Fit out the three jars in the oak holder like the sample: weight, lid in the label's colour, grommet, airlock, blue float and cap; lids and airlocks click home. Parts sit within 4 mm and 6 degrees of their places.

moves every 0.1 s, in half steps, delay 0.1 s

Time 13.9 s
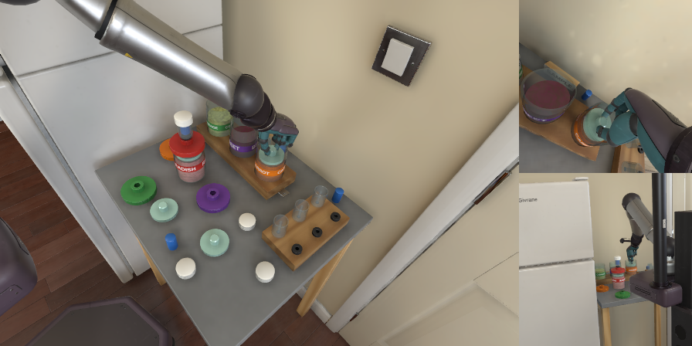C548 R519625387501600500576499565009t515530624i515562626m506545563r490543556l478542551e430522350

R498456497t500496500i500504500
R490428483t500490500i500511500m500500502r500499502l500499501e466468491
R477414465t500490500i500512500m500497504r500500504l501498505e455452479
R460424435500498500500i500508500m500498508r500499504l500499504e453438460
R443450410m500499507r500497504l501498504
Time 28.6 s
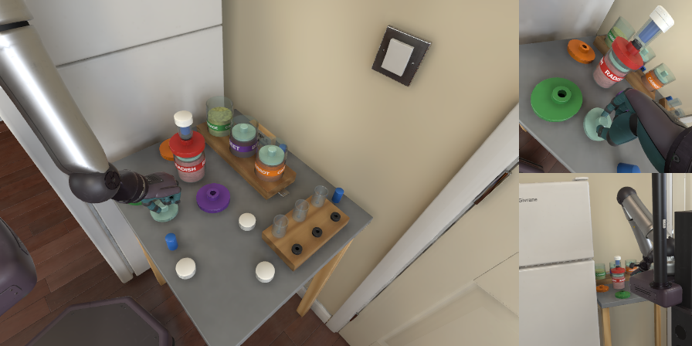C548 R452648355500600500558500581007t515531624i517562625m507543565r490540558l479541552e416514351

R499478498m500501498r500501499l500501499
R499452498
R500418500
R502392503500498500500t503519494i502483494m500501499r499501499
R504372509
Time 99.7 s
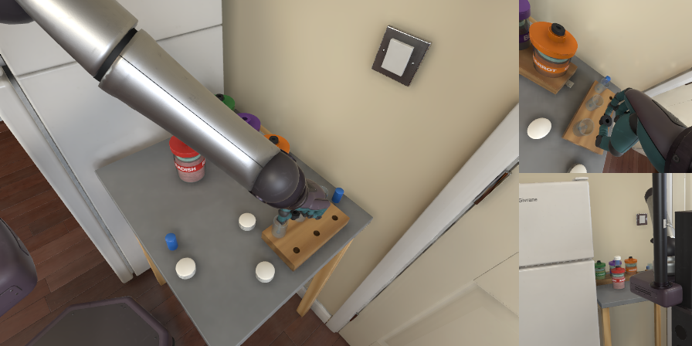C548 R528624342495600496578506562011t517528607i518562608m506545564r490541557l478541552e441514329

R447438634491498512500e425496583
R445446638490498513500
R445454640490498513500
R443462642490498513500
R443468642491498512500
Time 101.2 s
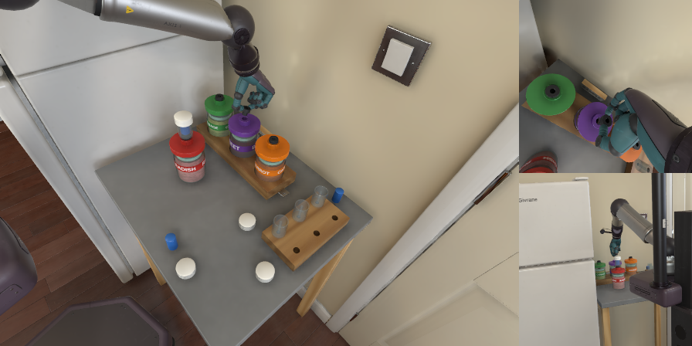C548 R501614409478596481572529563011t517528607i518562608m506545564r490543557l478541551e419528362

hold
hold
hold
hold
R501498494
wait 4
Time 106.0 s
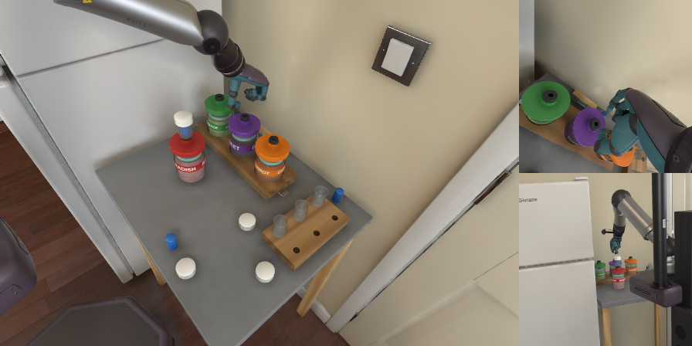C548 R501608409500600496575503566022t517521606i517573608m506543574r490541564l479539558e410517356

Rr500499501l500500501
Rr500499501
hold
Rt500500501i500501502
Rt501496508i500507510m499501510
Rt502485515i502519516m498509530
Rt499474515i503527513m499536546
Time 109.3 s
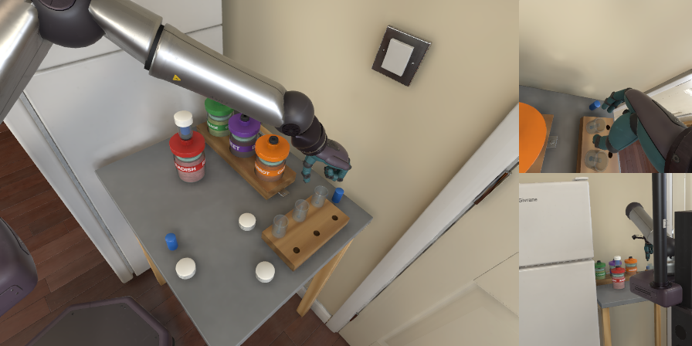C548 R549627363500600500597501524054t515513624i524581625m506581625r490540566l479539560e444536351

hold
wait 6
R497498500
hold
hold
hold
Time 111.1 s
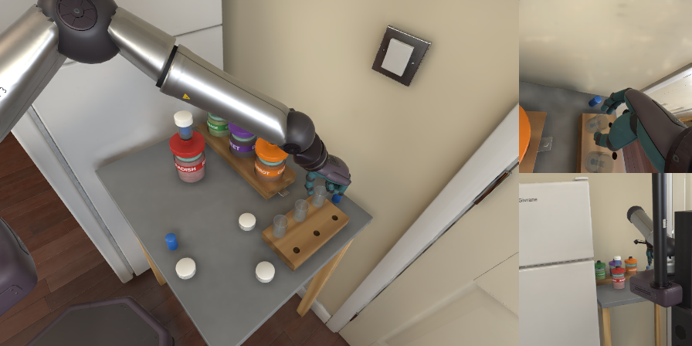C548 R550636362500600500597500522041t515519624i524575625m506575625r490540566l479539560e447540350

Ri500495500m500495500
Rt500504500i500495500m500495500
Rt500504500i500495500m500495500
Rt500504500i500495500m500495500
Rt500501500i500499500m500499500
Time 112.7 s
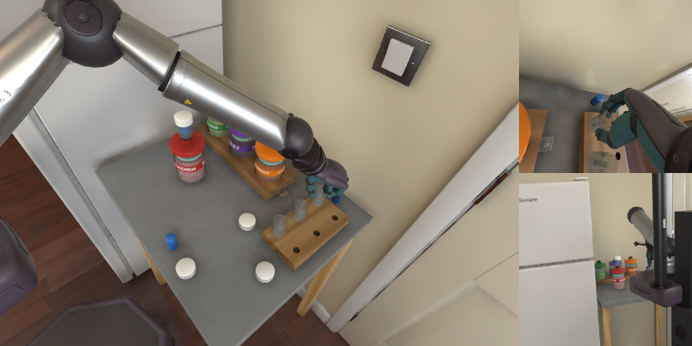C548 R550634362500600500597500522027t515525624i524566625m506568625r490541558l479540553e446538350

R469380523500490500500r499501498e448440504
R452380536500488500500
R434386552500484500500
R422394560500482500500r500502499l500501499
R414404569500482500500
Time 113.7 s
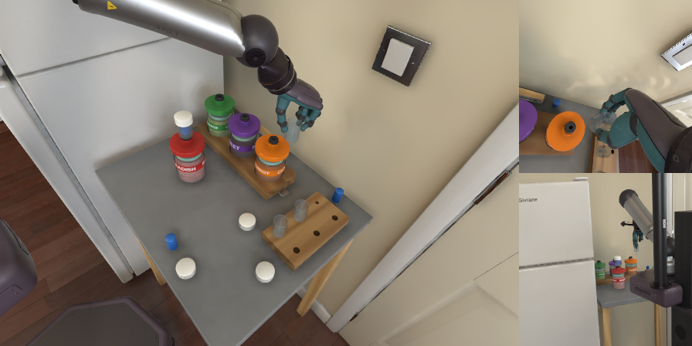C548 R525598383501600500591499541027t515525624i524567625m506568625r490543556l478542551e418516352

R466506525
hold
R494502505501498502500
hold
hold
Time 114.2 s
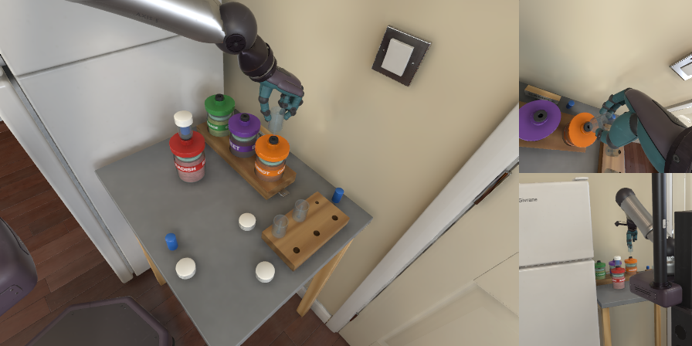C548 R519598387500600499590500543027t515525624i524567625m506568625r490543556l478542551e415515352

hold
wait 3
R499502498500500497500t503520494m500490496
R499506498
R500510500499500496500
R500512500
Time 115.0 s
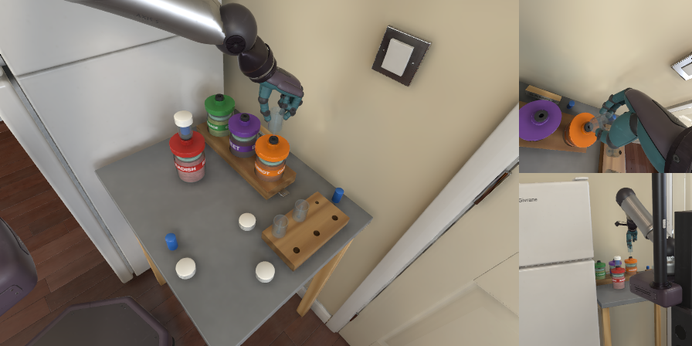C548 R519599387501600500590499543027t515525624i524567625m506567625r490543556l478542551e415515352

R499514498
R499514498
R500512497
R500512497
R500512497
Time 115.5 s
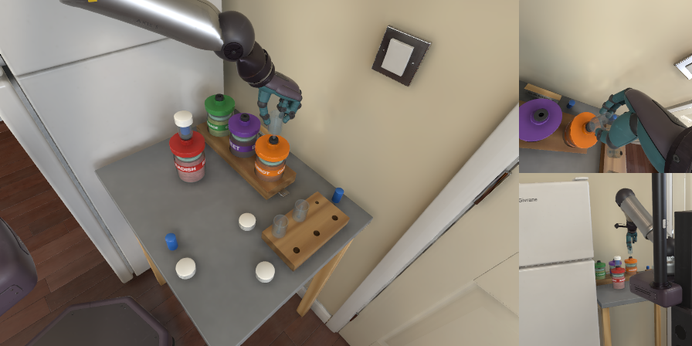C548 R519602388502600499590499543027t515525624i524567625m506567625r490543556l478542551e416516353

R499508498
hold
hold
hold
R499506498t502524493i499488497m499488496
R499514498t504534487i498483495m499483493r500500501l500500501
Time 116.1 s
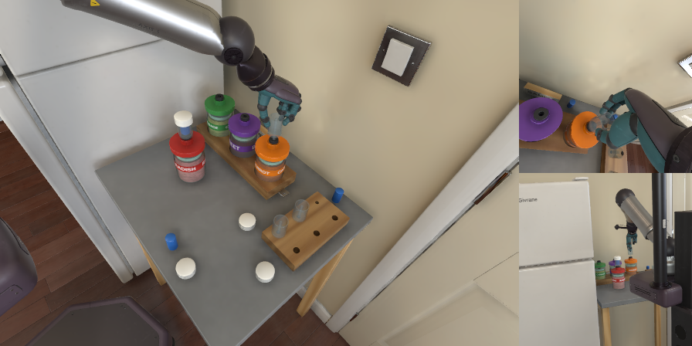C548 R519603388502600499590499543027t515525624i524567625m506567625r490543556l478542551e416517353

R499522498t504536486i498482494
R500524497t504537485i497481493m500481492
R500528497r500500499l501500500
R499532496
R500534497
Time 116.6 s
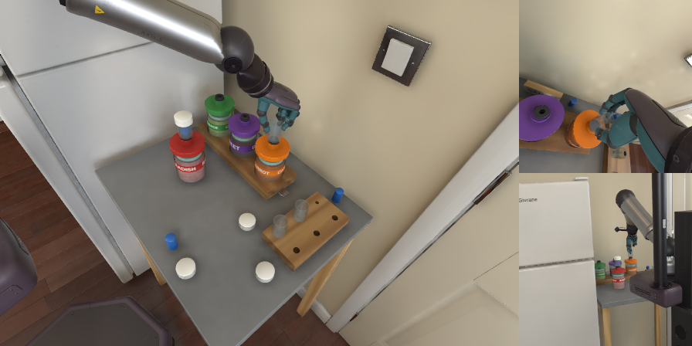C548 R519607388502600500590498543026t515525624i524565625m507567625r490543556l478542551e417517353

R499542498t505541481i497480493m498479491
R499542498t505545477i496477491m498478490
Rt506549474i496475490m499476489
R500518493i497480491
R500510490
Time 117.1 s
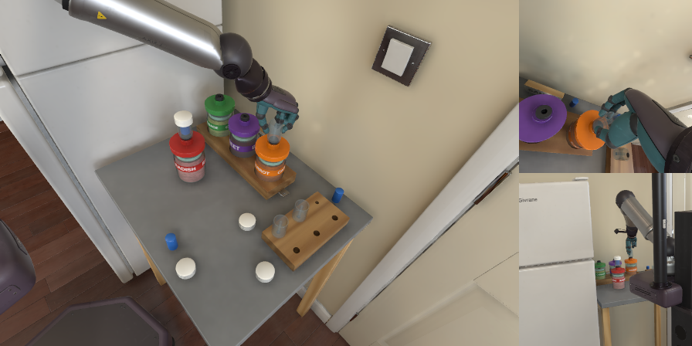C548 R519610388503600500590498543021t520528624i526560624m506567624r490543556l478542551e418518354

R500502493i494481492
R499498496
R501498494
R500498493
Ri496479490
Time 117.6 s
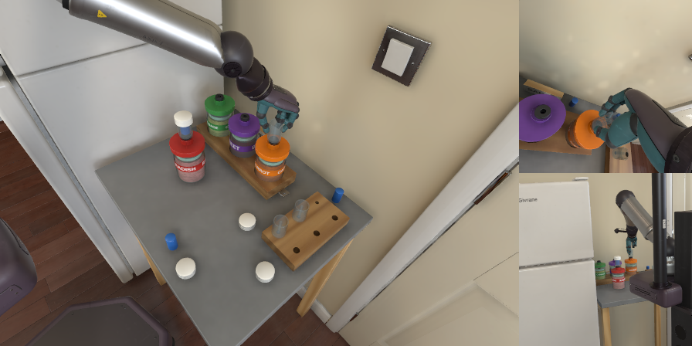C548 R519609388502600500590498543022t520528624i524561624m507567625r490543556l478542551e418518354

hold
hold
Rt502545475i501477490
R499502496
R499510496
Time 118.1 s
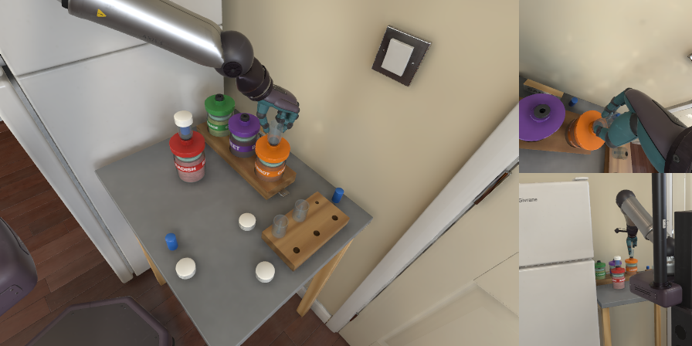C548 R519609388502600499590499543020t521528624i517561624m506565624r490543556l478542551e418518353

R500520497
R499528496t499545475i503476489e508516511
R499536496e510518513
Rt497544475e508516511
R498534491t499545475i501479491
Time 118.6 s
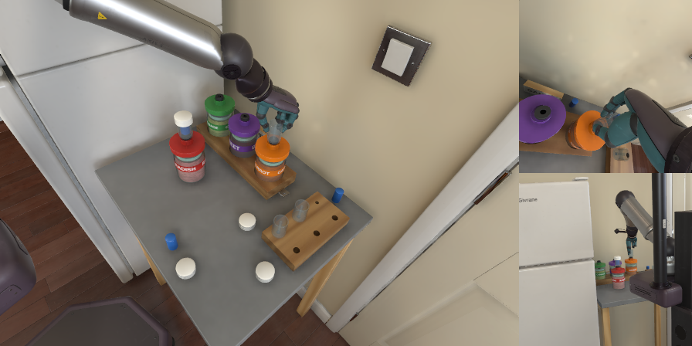C548 R519610389503600500590497543019t524529623i520561624m507565624r490543556l478542551e418519354

hold
hold
Rt500526484i495482492m498487495
R496510491t500521487m498489496
hold
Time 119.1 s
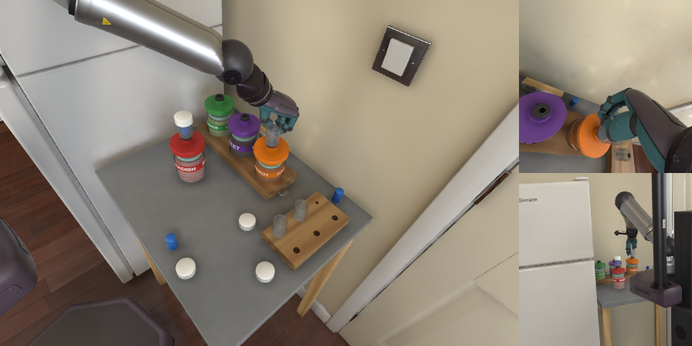C548 R520612388503600499590498543000t521553616i525557623m508550619r490543555l478542551e419520355

Ri494480491
Rt501521486
R496502491
R496492491t501518487i492487494
R496482491
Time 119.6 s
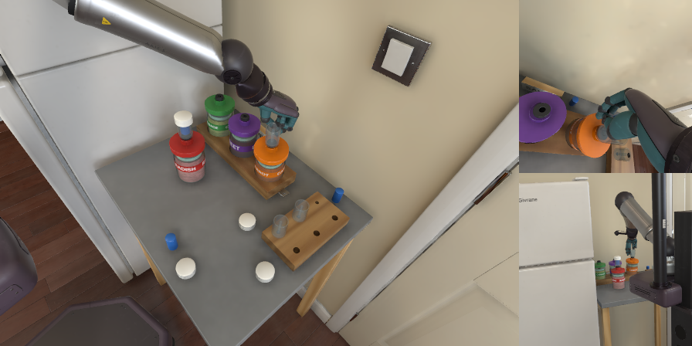C548 R520612388503600499590498543000t520556615i528552622m508551620r490543555l478542551e418520355

R497476492t502519486i491485493m497487494
R497476492t502521486i491481492m497484493
Rm497483491
Rt503515490i494487494m498481488
Rt504515489i495485492m499480487
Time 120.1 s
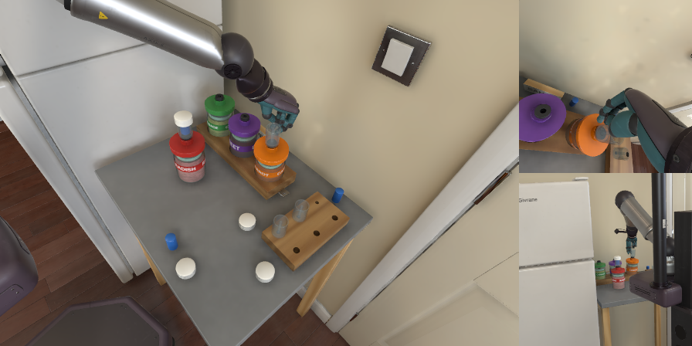C548 R519610388502600499590499543000t517563612i523547622m506552623r490543555l478542551e418518354

Ri495483491
Rt505515489
Rt505515489
R498494491t503501499i498495497m500491494r500499502l500499501
Rt500473510i502515503m501513501r500498506l500499503
R500492493t500452512i502530503m501526502r500498509l501498504
R500490493t500445512i502528503m501527503l501498506
R499474496t500444509i502525502m501521502r500499505
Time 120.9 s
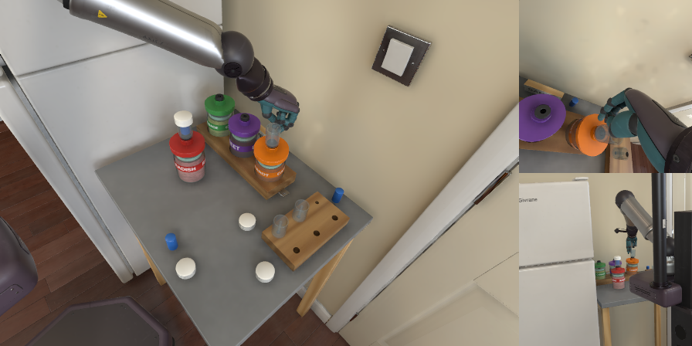C548 R519609387502600499590499543013t515539621i525566625m505568625r490541563l479540555e418518354

R502456496t500480500i499509500r500500502l500499504
R510440480500504500500t499499500r500500501l500500502
R521440455500506500500t499506500
R536468424500512500500t500505500
R546506401501516502500
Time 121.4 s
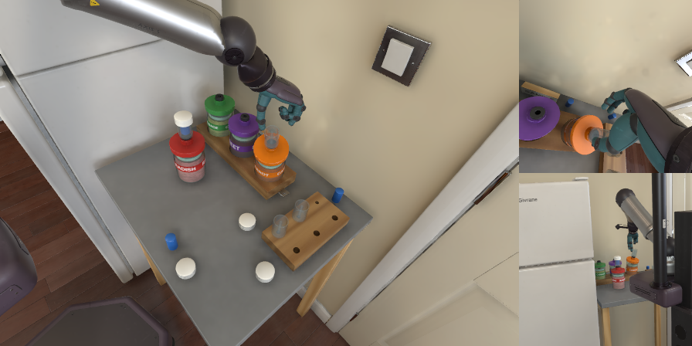C548 R521600384502600499591499541056t515510624i524581626m506581625r490541566l479539560e417515351

R551544388501518502500
R551568388501520502500e563516481
R549582391501522502500e566526486
R547592398501522502500e569532486
R541598407500520500500e572536484
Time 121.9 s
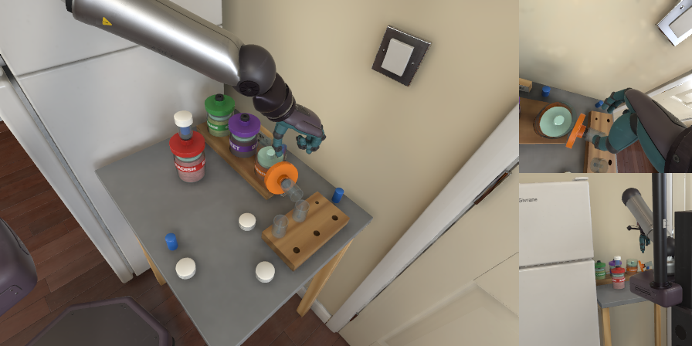C548 R531610364500600500596500529054t515512624i524581626m506581625r490541566l479539560e428518347

R533602421500518500500e573538481
R524590442500514500500e560536483
R515574464e546532488
R507548482502506499500
R501524492
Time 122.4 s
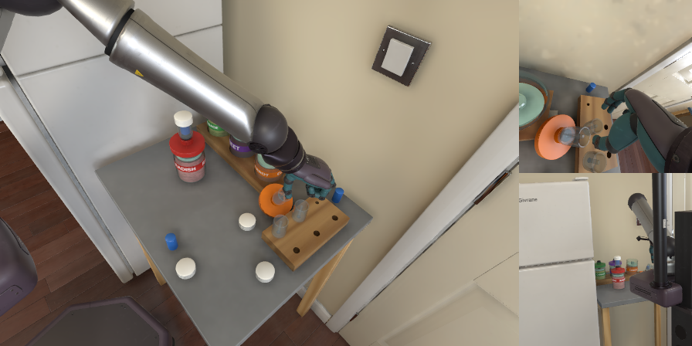C548 R537628351500600500598500520054t515512624i524581626m506581625r490541566l479539560e440524344

hold
R498502497500500500500
hold
hold
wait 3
R497514500t500505500i500495500m500495500
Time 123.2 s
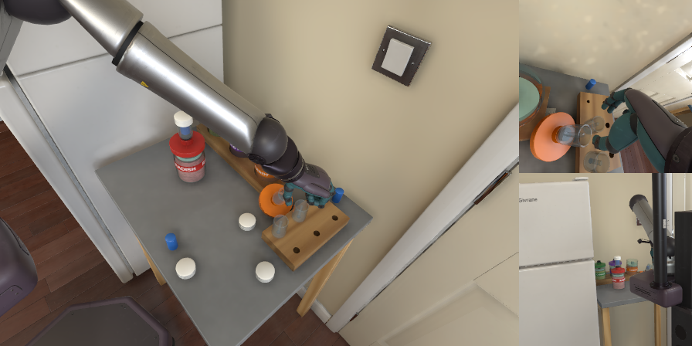C548 R537630350500600500598500519054t515512624i524581626m506581625r490541566l479539560e440524344

R497532500
R499546498t500505500i500495500m500495500
R500546497t500504500i500494500m500495500
R499534498t500504500i500494500m500495500
Rt500504500i500494500m500495500
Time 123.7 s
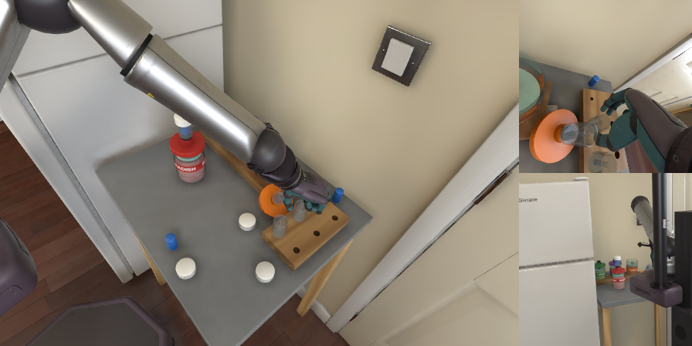C548 R537637350500600500598500519039t515519624i524572626m506573625r490541566l479539560e444527342

Rt500504500i500494500m500495500
Rt500504500i500494500m500495500
Rt500504500i500494500m500495500
Rt500499500i500498500m500499500
Rt501510498i499494498m500496498r500500499l500500499
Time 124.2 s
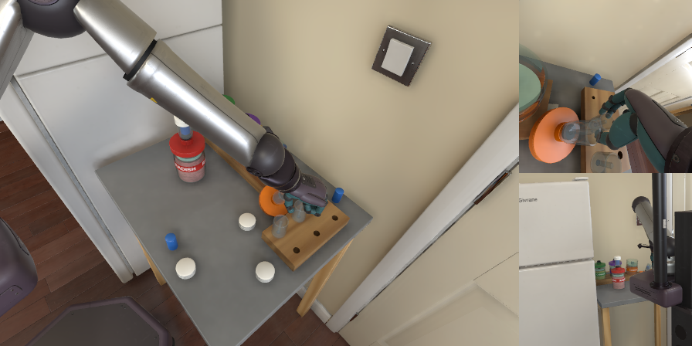C548 R537638350500600500598500519030t515521624i524566626m506567626r490541566l479539560e445527342

Rt502521494i498489496m500491496r500500497l501500497
Rt502525493i498488496m500489496
Rt502519495i499491497m500492497r500500497l501500497
Ri499490497r500500497
Rr500500497l500500498
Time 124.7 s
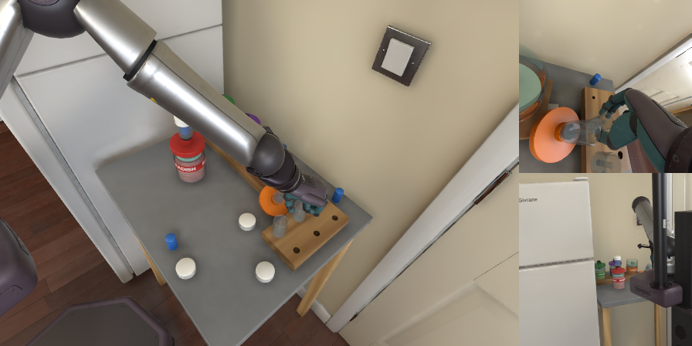C548 R537638350500600500598500519027t515524624i524565625m506567625r490540562l479539556e445527342

R499496498r500500497l500500498
R499478498
R497454500r500501497l500501498
R494420502500498500500
R485396506500496500500
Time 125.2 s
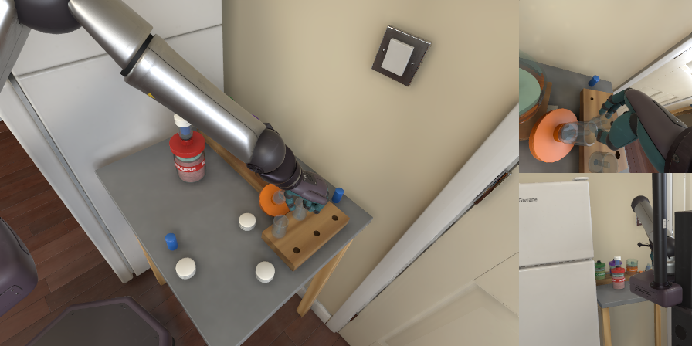C548 R537633351500600500598500519027t515524624i524565625m506567625r491541558l479540553e442525343

R467382517500494500500r499501498l500501498
R447380529500492500500e411444518
R428390544500490500500
R414402556500488500500t502520495i498490497m500491497r500501499l500501500
R407414566500488500500t503523494i498488496m500490496l500501500
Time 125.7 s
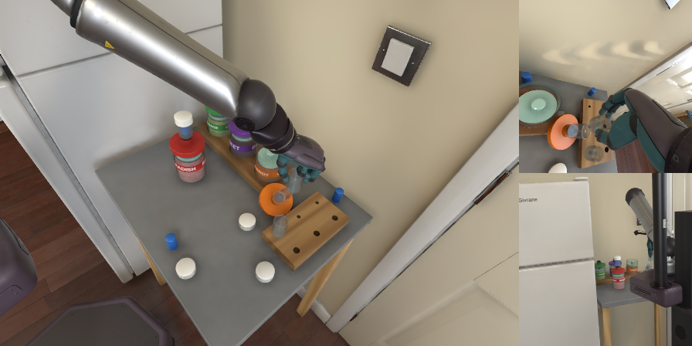C548 R527611357501600500597499525027t515524624i524565625m506567625r490542556l478541551e425514345

R404424576498486501500t503525493i497487496m499488496r500501500
R407434586498486501500t503527491i497486495m499488495
R413442597500486503500
R424450609501486502500t502519495i499490497m500492497e420500527
R436456619501486502500t502518495
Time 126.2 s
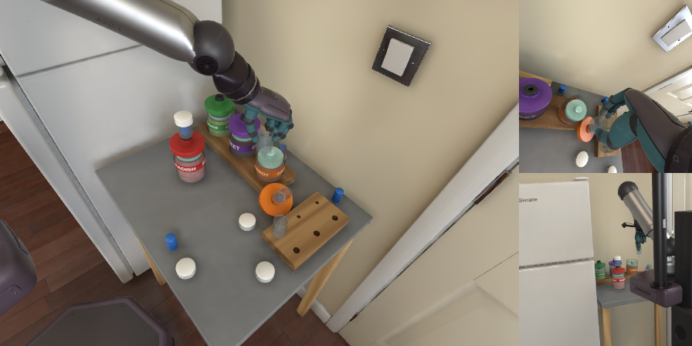C548 R509598374500600500594500533027t515524624i523565625m506566625r490543556l478542551e406508348

R448466628500486500500
R460476634500486500500
R472492633500488500500
R480504627500490500500
R487520600500492500500
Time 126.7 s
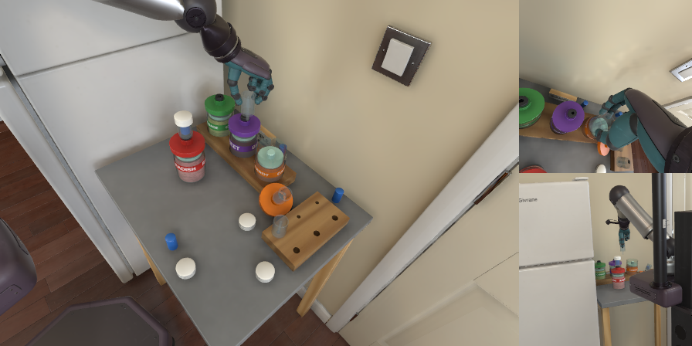C548 R502594400500600500591500541027t515524624i524565625m506566625r490543556l478542551e399515356

R491530569
R495526536
R499516516
hold
hold
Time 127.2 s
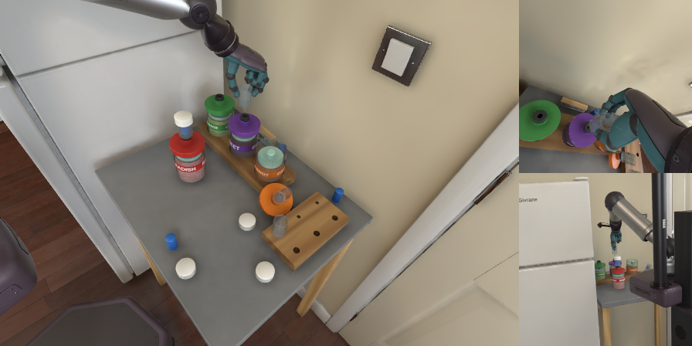C548 R501598409500600500590500543027t515524624i524565625m506566625r490543556l478542551e400519361

R500500497
hold
hold
hold
hold
R502498496
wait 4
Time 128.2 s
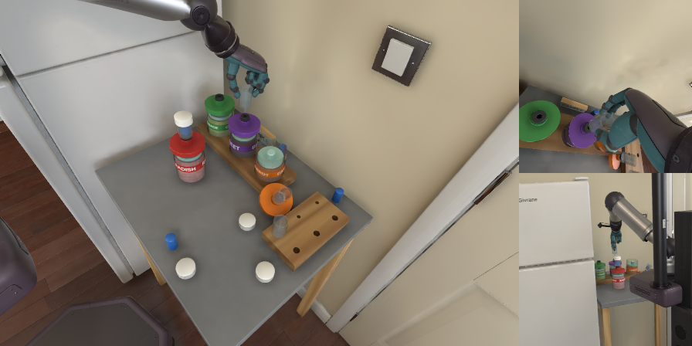C548 R501598409500600500590500543027t515524624i524565625m506566625r490543556l478542551e400519361

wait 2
R500502497
R500506497
R500510497498498501500
R500512497
R500512497
R500512497
R500512497
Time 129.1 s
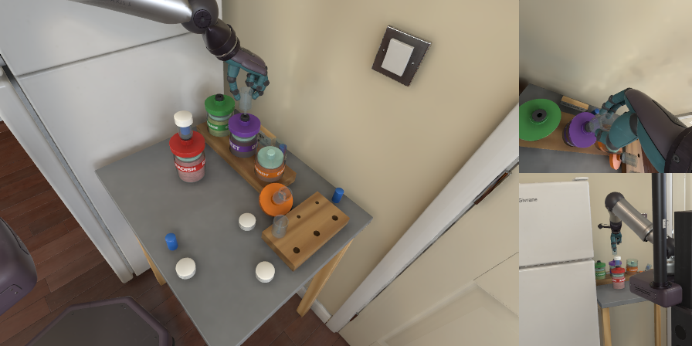C548 R501601409500600499590501544027t515524624i524565625m506566625r490543556l478542551e401520361

R500512497
R499510498
hold
hold
hold
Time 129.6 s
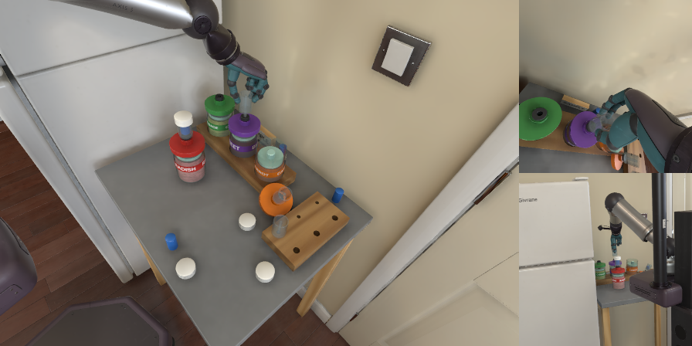C548 R501603409500600499590501544027t515524624i524565625m506566625r490543556l478542551e401521362

R500500497
Rt501518495
hold
R500502497t502528491i498486495m500488495
R500510497t503534487i497482493m500484493e499510508
R500518497t504536486i497481493m500482493
R500522497t504536486
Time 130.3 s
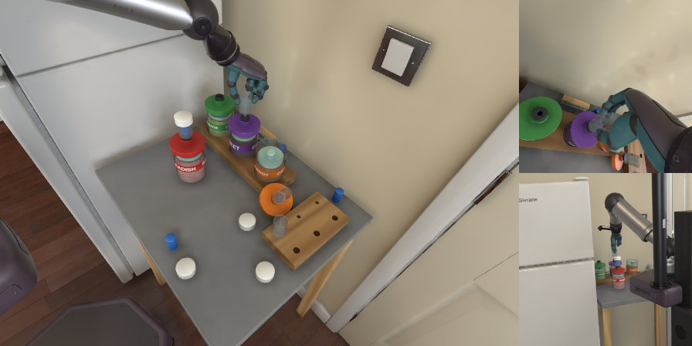C548 R501604409500600499590501544026t514524624i524564625m507566625r490543556l478542551e401522362

R500524497
R500524497
R499526496
R499530496t505539484i497480493m498481491
R499538496t506543481i496478492m498479490
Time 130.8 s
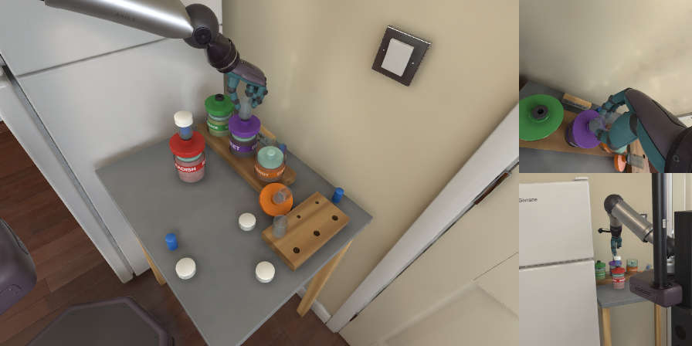C548 R501607409500600499590500544026t514524624i524564625m507566625r490543556l478542551e402523363

R499544496t507547477i496475490m498477489
R501546494t507549475i496475489m498476489
R499544496
R501530494i491482492m497477490
R501518492
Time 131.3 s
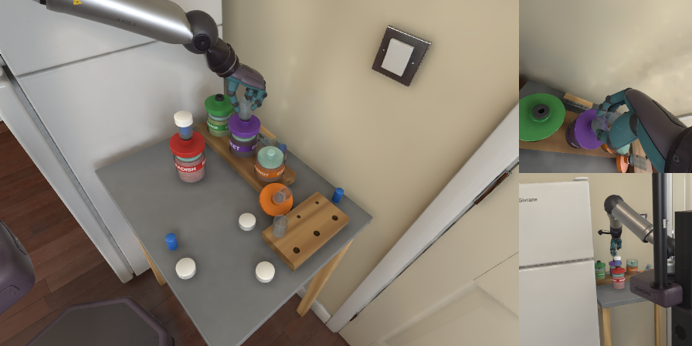C548 R501610410501600500590499544022t514524624i528557623m507565624r490543556l478542551e403523364

R501508492
R500498493
R501494494
hold
R501496494500500500500
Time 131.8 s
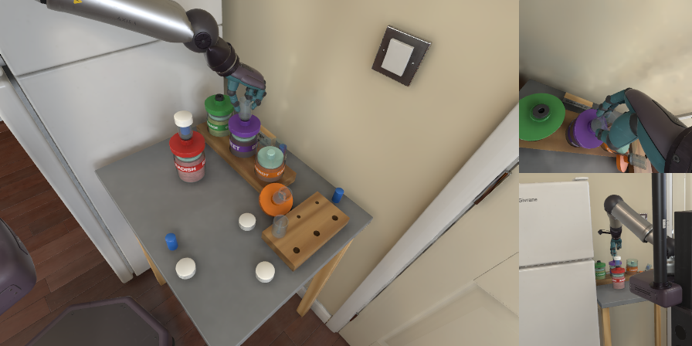C548 R501609409500600499590501544023t514524624i529557624m511566625r490543556l478542551e402523363

hold
hold
R501496494t504527492i495491497m496487495
Rt501500500i500499500m500499500
R501494494t500498500i501502500m501502500
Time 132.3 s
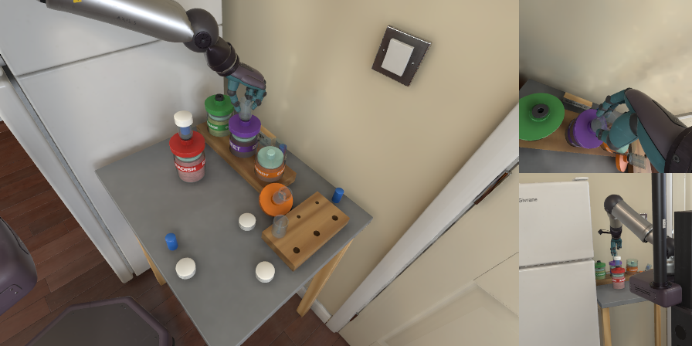C548 R501609409500600499590500544025t513523624i529558624m510567625r490543556l478542551e402523363

R500492497t500497500i501504500m502504500
R500474497t500493499i500514500m500510499r500499502l500499501
R501454494t501486499i499523500m498515499r500497503l501498505
R498432477t502490500i497519500m497510500r500498506l500499503
R494424452t501496501i496509501m496504501r500499504l501499505e481456464
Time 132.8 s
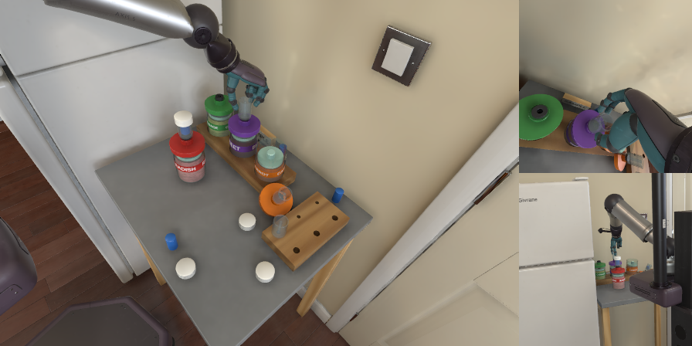C548 R501605409500600499590500544052t514512624i529578625m510580625r490541559l478540554e401520361

R490442416500496500500t501502501i496501501r500500503l501499504e484442448
R490470386i497499500m498499500r500500502
R491500367501494502500i498499500r500500502l500500502
R498518360500494500500r500500502
R508532360500494500500r500500502l500500501
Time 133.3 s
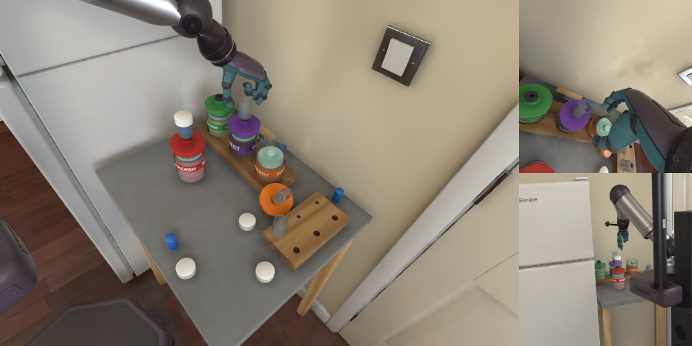C548 R499597391500600500589500546054t515512625i524582625m506581625r490540564l479539559e401508348

R518540363500494500500r500500502
R528548367500492500500
R539552371500492500500e586480424
R551558378500492500500e596494431
R561562385500494500500e602508439
